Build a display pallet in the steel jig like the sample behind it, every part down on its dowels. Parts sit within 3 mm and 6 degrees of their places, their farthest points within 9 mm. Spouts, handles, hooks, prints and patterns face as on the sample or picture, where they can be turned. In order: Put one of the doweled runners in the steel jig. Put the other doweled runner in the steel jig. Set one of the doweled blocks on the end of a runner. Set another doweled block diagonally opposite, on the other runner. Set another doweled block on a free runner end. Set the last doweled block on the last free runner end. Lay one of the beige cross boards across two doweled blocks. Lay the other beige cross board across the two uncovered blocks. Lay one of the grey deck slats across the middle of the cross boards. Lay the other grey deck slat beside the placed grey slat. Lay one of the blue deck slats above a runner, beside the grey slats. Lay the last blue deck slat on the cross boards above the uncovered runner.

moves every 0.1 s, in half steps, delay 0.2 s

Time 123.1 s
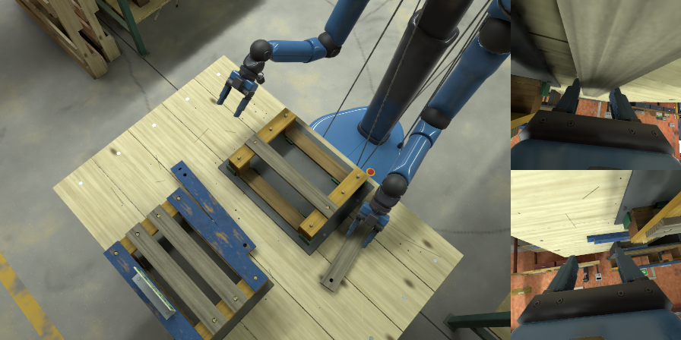C567 R472795435450562439577500436069e566791505 L582827325456565438582500442053e654793427

L498414516500510500500
L495408530500516502500
L493414546500524502500
L491426558500532500500
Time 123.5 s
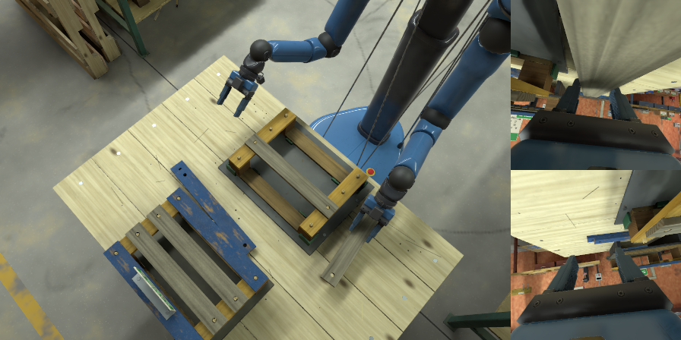C567 R472795435450562439577500436069e566791505 L582809329452565441578500437053e654792426

L489442560498534500500
L485456560498536500500
L483468562500536500500
L481476562502536500500
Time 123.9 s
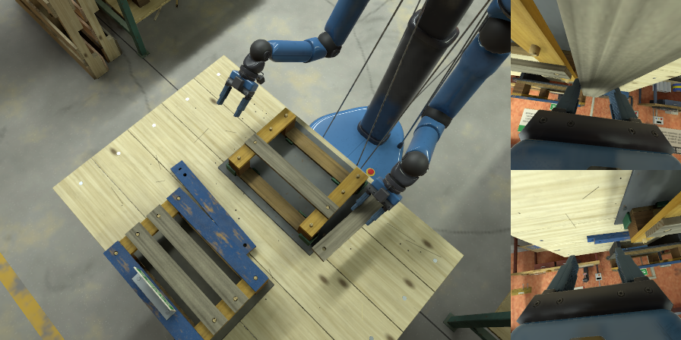C567 R472795435450562439577500436069e566791505 L580796340441565452562500422053e655793427

L479484560500536502500
L479486558500536502500
L477490555500536500500
L473492553500536500500
